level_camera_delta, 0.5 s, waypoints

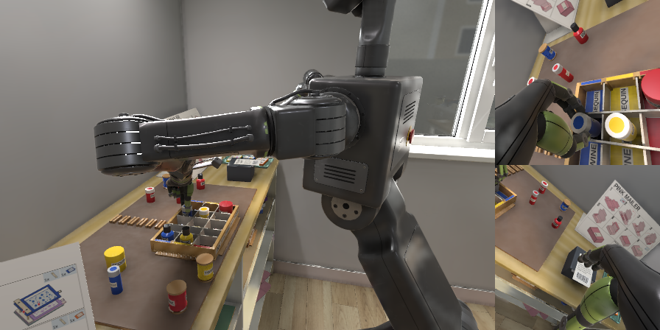R 141 251 1126, 1 100 0, -97 1 23, 96, tips 15 -12 123, 21 106 124, 4 106 125, -13 107 122, -28 104 102. L -193 433 833, 0 100 0, 30 0 -95, 25, tips 15 -27 124, 23 -68 125, 6 -67 125, -10 -43 56, -22 -42 51. Base. Camera 1301, 0 33 94, 100 0 0

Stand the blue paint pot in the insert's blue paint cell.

R500500500 L500504499500500500508t500504501i500496500m500496500r500500500l501501501
